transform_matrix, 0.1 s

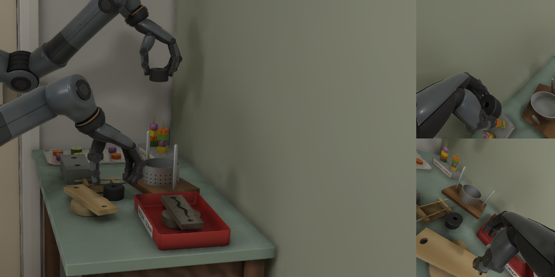R 576 -166 886, 0 1 -100, 94 33 0, 59, tips 17 9 124, 27 84 125, 6 84 124, -16 84 121. L 713 151 1078, 0 0 -100, -100 2 0, 42, tips 17 -16 124, 26 -75 125, 6 -73 124, -14 -67 121. Camera 475 -1632 1344, 20 95 -24, 98 -19 5
right matrix: -0.329 0.944 -0.004 0.576 0.944 0.329 0.007 -0.166 0.008 -0.002 -1.000 0.886; gripper: 0.059; thumb: 0.017 0.009 0.124; index: 0.027 0.084 0.125; middle: 0.006 0.084 0.124; ring: -0.016 0.084 0.121
left matrix: -0.021 -1.000 0.003 0.713 -1.000 0.021 0.000 0.151 0.000 -0.003 -1.000 1.078; gripper: 0.042; thumb: 0.017 -0.016 0.124; index: 0.026 -0.075 0.125; middle: 0.006 -0.073 0.124; ring: -0.014 -0.067 0.121

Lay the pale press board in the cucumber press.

right matrix: -0.387 0.922 -0.005 0.535 0.922 0.387 0.007 -0.144 0.008 -0.002 -1.000 0.876; index: 0.027 0.085 0.125; middle: 0.006 0.085 0.124
left matrix: -0.021 -1.000 0.004 0.712 -1.000 0.021 0.000 0.151 0.000 -0.004 -1.000 1.080; gripper: 0.027; thumb: 0.019 -0.036 0.120; index: 0.025 -0.062 0.122; middle: 0.006 -0.067 0.122; ring: -0.015 -0.067 0.121
